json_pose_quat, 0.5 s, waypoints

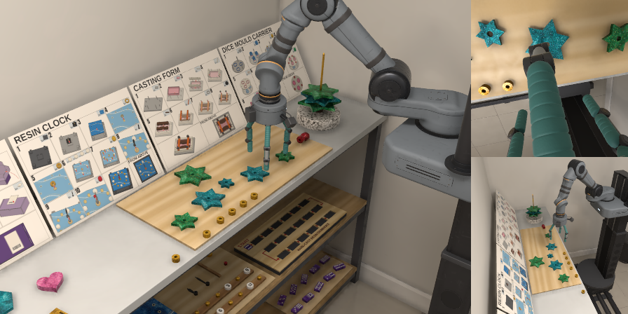R 510 183 106, 2 -4 -100, 56 -83 5, 110. Base. Camera -410 1488 1075, 53 -67 -52, -78 -63 1
{"arm": {"position": [0.510, 0.183, 0.106], "rotation": [0.023, 0.956, 0.293, 0.005], "gripper": 0.110}, "base": [0.000, 0.000, 0.000]}

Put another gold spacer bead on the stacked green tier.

{"arm": {"position": [0.492, 0.272, 0.095], "rotation": [0.001, 0.943, 0.332, 0.000]}}
